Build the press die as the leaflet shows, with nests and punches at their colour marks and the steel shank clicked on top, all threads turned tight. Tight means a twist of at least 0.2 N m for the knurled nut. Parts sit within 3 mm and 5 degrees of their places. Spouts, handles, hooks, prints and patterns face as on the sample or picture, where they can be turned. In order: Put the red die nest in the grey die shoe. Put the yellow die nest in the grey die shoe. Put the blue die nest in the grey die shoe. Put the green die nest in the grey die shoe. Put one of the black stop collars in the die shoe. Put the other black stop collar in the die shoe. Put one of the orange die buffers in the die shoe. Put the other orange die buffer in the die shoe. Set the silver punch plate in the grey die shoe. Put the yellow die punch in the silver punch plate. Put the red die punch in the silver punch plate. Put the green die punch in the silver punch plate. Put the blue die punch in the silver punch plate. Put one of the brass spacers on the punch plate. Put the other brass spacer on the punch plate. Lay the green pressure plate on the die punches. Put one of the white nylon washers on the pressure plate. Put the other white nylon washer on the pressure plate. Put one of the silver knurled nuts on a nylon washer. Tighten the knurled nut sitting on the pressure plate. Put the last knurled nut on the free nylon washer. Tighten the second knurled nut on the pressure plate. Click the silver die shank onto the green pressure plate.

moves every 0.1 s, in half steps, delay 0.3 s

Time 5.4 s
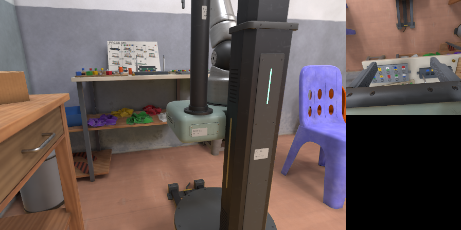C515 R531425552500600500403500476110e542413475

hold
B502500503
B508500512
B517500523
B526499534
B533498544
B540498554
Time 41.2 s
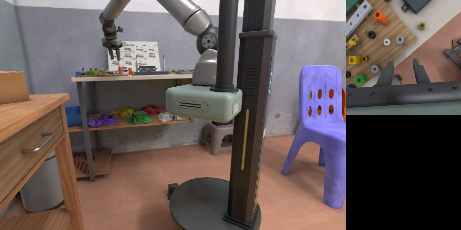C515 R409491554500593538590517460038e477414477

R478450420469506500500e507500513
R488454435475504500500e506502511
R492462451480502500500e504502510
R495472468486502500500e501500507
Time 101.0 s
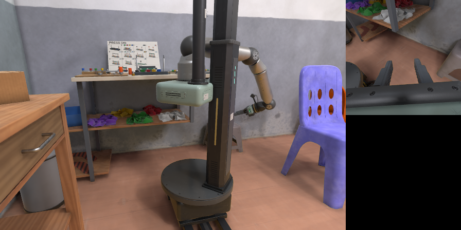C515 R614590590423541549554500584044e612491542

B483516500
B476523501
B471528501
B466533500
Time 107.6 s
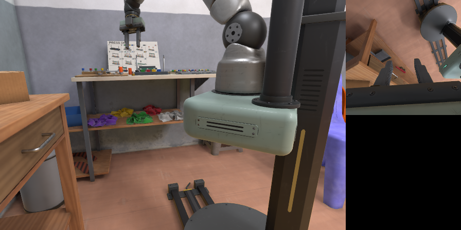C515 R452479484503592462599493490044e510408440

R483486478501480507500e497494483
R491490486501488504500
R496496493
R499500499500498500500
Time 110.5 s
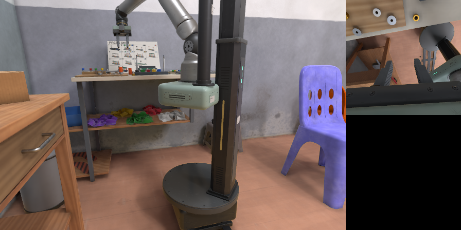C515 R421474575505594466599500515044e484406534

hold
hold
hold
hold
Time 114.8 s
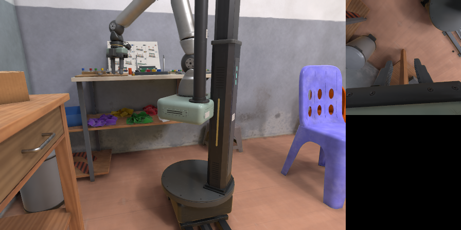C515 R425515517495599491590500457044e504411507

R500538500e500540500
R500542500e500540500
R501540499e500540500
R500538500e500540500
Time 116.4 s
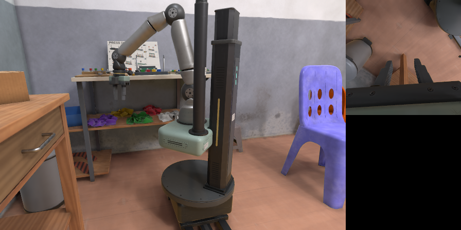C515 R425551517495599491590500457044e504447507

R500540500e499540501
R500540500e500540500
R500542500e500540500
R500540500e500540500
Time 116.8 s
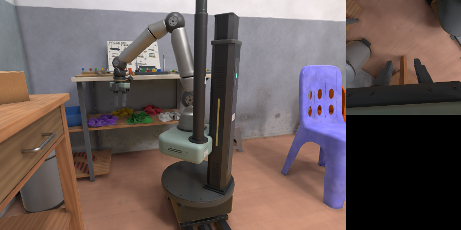C515 R425560517495599491590500456044e504456507

R500538500e500540500
R500540500e500540500
R500540500e500540500
R500538500e500540500
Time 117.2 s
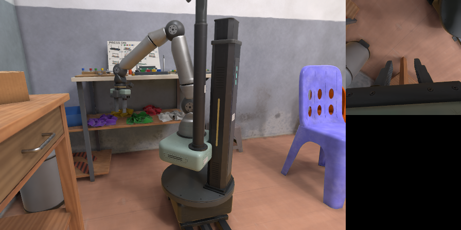C515 R425569517495599491590500456044e504465507

R500538500e501540499
R500536500e503540500
R500530500e504540499
R500522500e504532499
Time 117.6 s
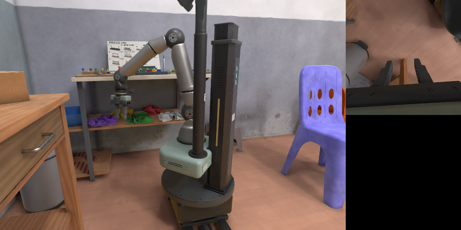C515 R425578517495599491590500456044e504474507

R500516500e501520499
R500510500e500510500
hold
hold
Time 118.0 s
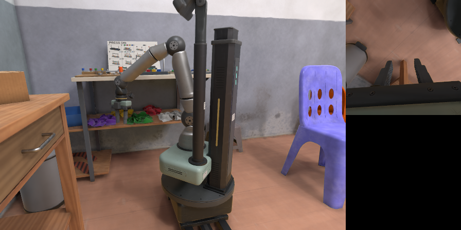C515 R425584517495599491590500456044e505481507

hold
R501506490500502500500
R504512479500506497500
R507522462501508496500
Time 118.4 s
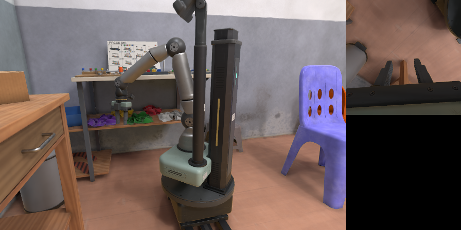C515 R425584517495599491590500456044e505481507

R508532443503512494500
R510538424503516494500
R515546411501518493500
R516548406503520491500
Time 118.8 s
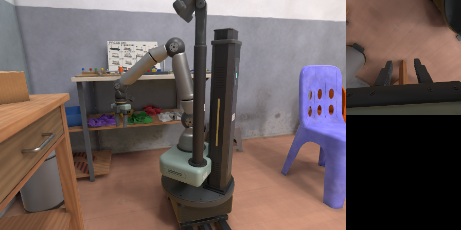C515 R426589508497600492587498451044e503481506

R514548405503520491500
R514548405503520491500
R517550405503520491500
R519548406501520493500
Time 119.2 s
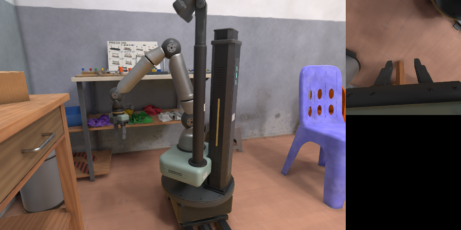C515 R429599488503600494578494438044e497483501

R520548408501520493500
R524550409503520491500
R527552409503518491500
R531552411501518493500
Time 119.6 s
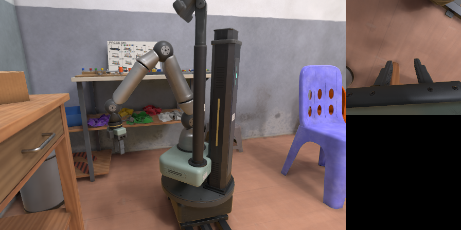C515 R434610466508600495567491427044e487487494

R534550410501520493500
R537552413503520491500
R540554416503520491500
R543552416501520493500
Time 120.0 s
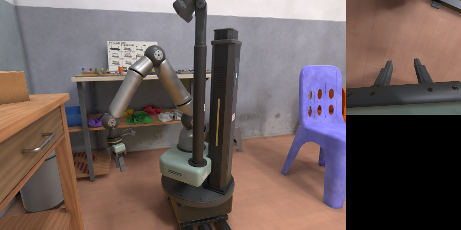C515 R440622446514599496555489417044e478494482

R547552417501520493500e486538434
R550552420503520491500e488540432
R551554424503520491500e489542436
R554554424501520493500e492544439
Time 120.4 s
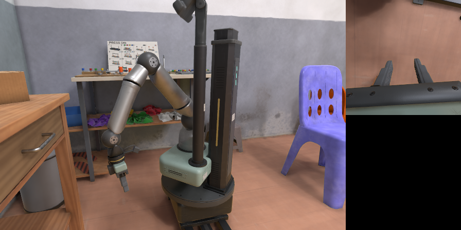C515 R450634427519598496541488409044e473502468

R559554426501518493500e498546439
R561552429501518493500e502546441
R561552431503520491500e504548442
R566554433501520490500e505550443
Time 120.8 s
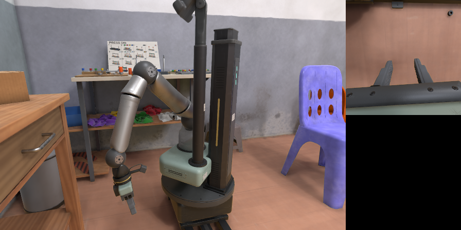C515 R463646410525597495526488404044e471512453

R569554436500520492500
R570552437501520493500
R570552437501520493500
R571554438503518491500
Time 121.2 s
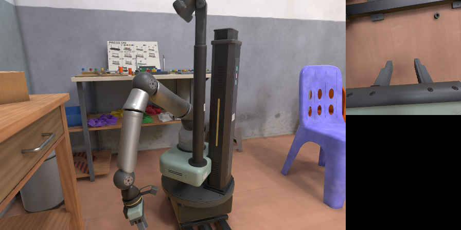C515 R477658395531595492510489401044e473523440

R573552440503518491500
R573552440501520493500
R571552438501520493500
R571552438503520491500
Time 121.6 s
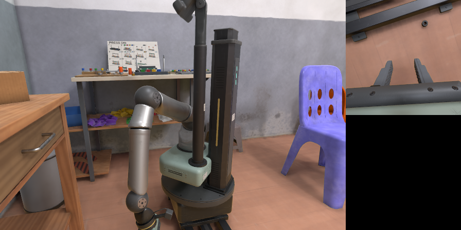C515 R494670381535593490494491401044e478536428

R573554437503520491500
R571554438501520493500
R569556441501520493500
R560566447500520492500
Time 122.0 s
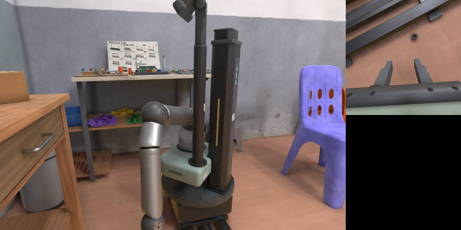C515 R510682367539591486478495403044e486550418

R550578457500518492500
R534576471501516493500e507590490
R518568484503514494500e499576501
R506550491500510497500e496552504
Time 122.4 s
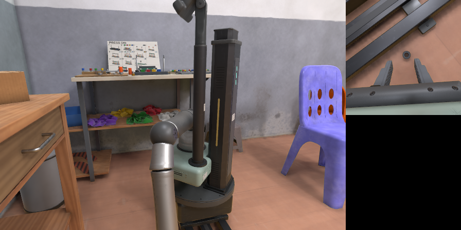C515 R523697355542589481464498407044e493568412

R503530497499506499500e496534501
R500514500e494514503
Re499500501
hold
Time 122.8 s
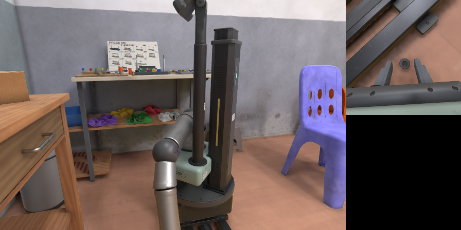C515 R526709353543588479456500410044e493581412

R499500501
hold
R501508499
R501518496
R501526496
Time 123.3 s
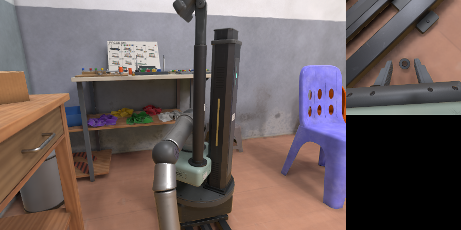C515 R526709353543588479456500410044e493581412

R501530499e496538504
R503528500e494534506
R499520499e500524503
R500510500e503512500
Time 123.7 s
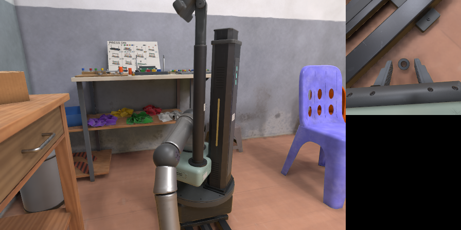C515 R526713352543588479456500410044e494587413

hold
hold
R500500500500500500460
R500500500500500500460
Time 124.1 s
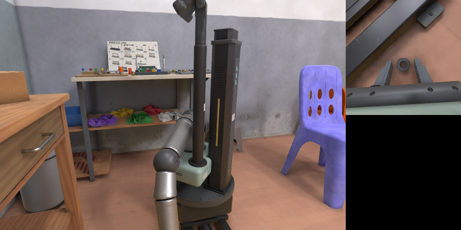C515 R526717352543588479456500410044e494590413

R500500500500500500460
hold
hold
R500500500500500500471
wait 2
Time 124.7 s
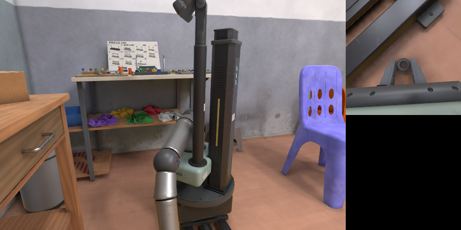C515 R526717352543588479456500410025e494590413

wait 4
R500500497
hold
hold
hold
R501490501
R500476500
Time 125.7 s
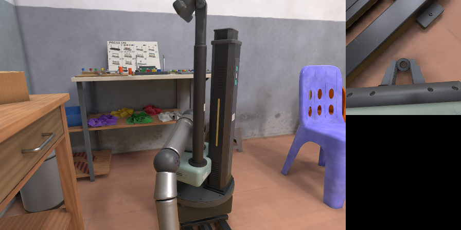C515 R526717352543588479456500410025e494590413

R499456499500502500500
R496436501501506499500
R487418507501514499500
R475408517500520500500
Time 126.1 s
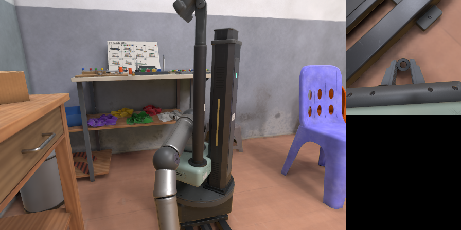C515 R526712352543588478456500410025e493585413

R458414532500522500500
R444426543500522500500
R434438550501524499500
R430446555501524499500
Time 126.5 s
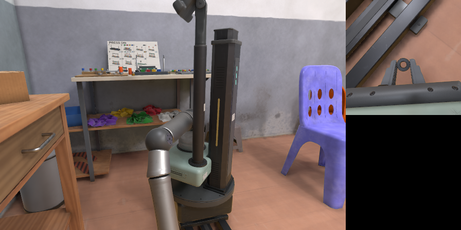C515 R521693356540588472444500417025e484564416

R427448557500522500500
R427450557500522500500
R427450557501522499500
R426450556500522500500
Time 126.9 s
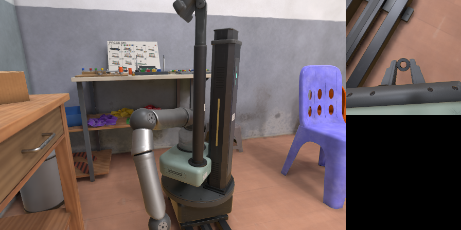C515 R505680368534587466429500429025e468550430

R426450556500524500500
R427450557500524500500
R427450557500522500500
R427450557501522499500
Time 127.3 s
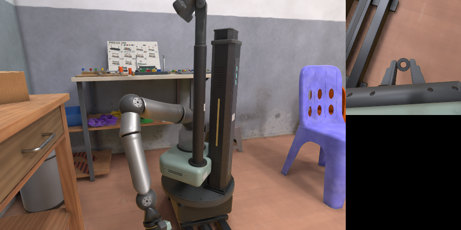C515 R488668381528587460418500443025e455539447

R429450559501524499500
R429448562500524500500
R431448564500522500500
R436450566500522500500
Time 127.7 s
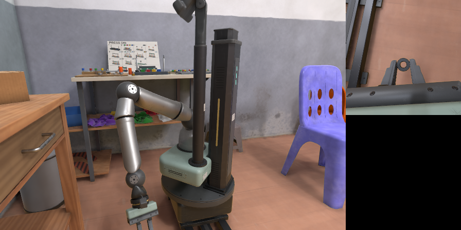C515 R472657394520588456409500459025e450528465

R437450570500524500500
R440450573500524500500
R441450574500524500500
R446450576500522500500
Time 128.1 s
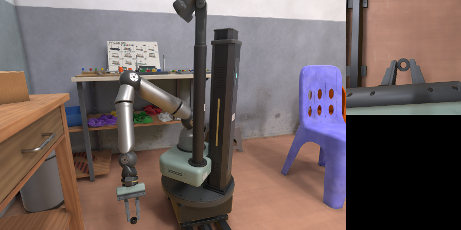C515 R457645409512587453403500476025e451517483

R449452578500522500500
R451452581500524500500
R456452583501524499500
R457452584501522499500
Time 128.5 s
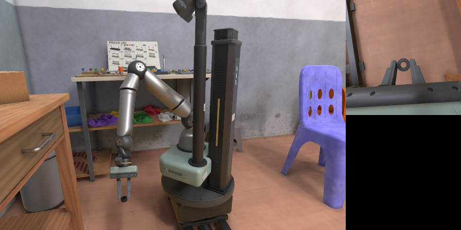C515 R445634427503587451400500494025e459505499

R460454587500522500500
R463454590500524500500
R467454591500524500500e560466533
R470456591500522500500
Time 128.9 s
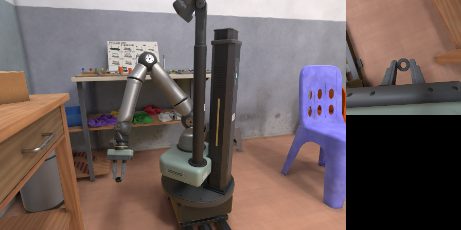C515 R435623446494587452401500512025e472495509

R473456594500522500500
R476456594500524500500
R480458595500524500500
R481458596501524501500
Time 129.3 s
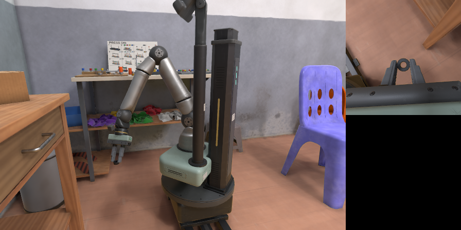C515 R428613467486587453405500530025e485488515

R483458598503524500500
R483458598501522499500
R484460596500522500500
R484462594500522500500
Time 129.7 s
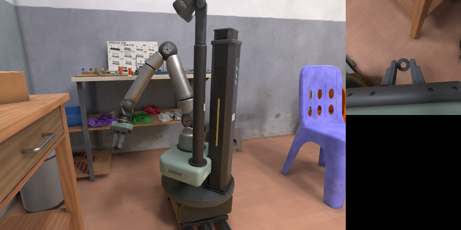C515 R424603488477588457412500547025e497484515

R487466582500520500500
R489472568500516500500
R492480545500512500500
R496488527500506500500
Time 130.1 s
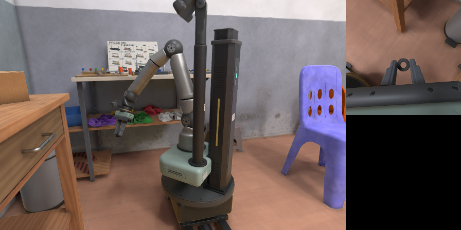C515 R421595509471587461421500561025e503482516

R497494514
hold
hold
hold
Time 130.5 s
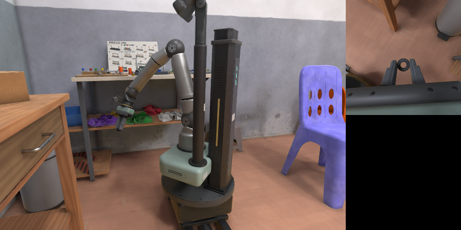C515 R420591516468587463424500565025e504482516

hold
R500494500
R500486500500502500500e503486500
R500480500e500478503
R500476500e499472501
R499470499e499468501
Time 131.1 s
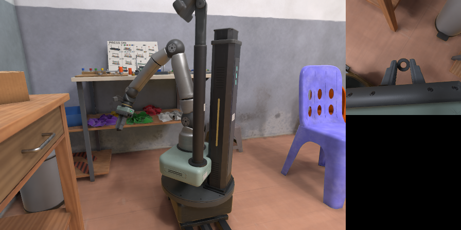C515 R420591516468587463424500566025e505481516

R499462499e500462500
R500458500e501460499
R500452500e504458496
R500452500e504458496
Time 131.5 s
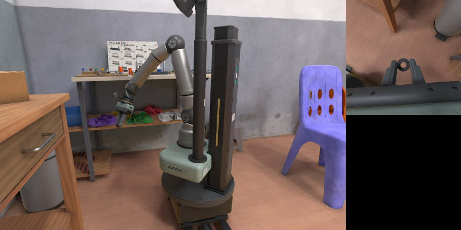C515 R420584516468587463425500566025e504473516

R501456499e503458497
R501458499e501460499
R500460500e500460500
R500460500e499460501
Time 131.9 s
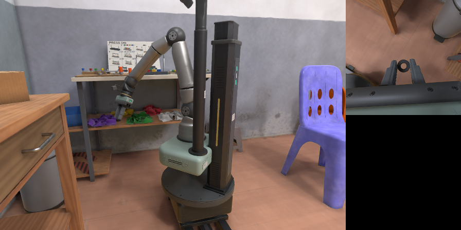C515 R420574516468587463425500566025e505464515

R500460500e499460501
R500458500e500460500
R500462500e500460500
R500460500e500460500
